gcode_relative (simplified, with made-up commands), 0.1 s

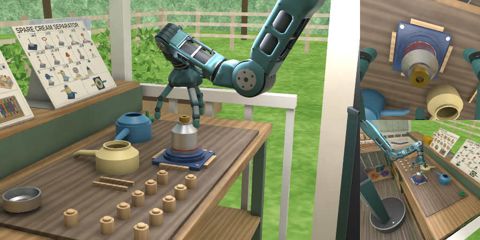R 334 -320 152, 0 0 -100, 72 69 0, 146, tips 0 -82 153, 70 40 153, -70 41 152. Base. Camera 546 991 491, -14 -96 -26, -99 15 0

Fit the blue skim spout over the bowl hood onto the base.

G91 G1 X0.0 Y0.0 Z4.9 A0.0 B0.0 C0.7 S146.5
